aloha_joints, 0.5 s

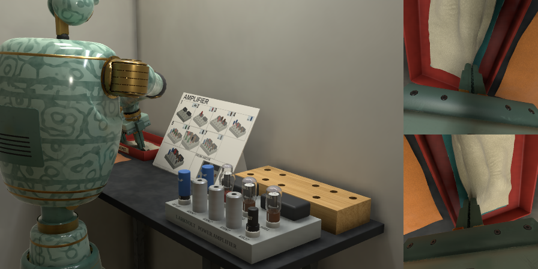R joints 87 -14 -108 44 102 -84 22, 574 62 42, 24 -10 -97, 88 -39 26, 2. L joints 91 27 -109 63 108 -62 -59, 638 197 40, 23 -12 -97, -88 39 -26, 2. Torso joints 317. Base. Camera -1262 -1157 624, 86 44 -24, 46 -89 0
[1.580, 0.463, -1.894, 1.095, 1.879, -1.078, -1.035, 0.02, 1.516, -0.251, -1.881, 0.762, 1.772, -1.460, 0.392, 0.02, 0.317, 0.000, 0.000, 0.000]

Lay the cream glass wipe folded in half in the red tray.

[1.578, 0.469, -1.895, 1.101, 1.880, -1.082, -1.034, 0.03, 1.510, -0.250, -1.879, 0.765, 1.774, -1.461, 0.394, 0.03, 0.317, 0.000, 0.000, 0.000]
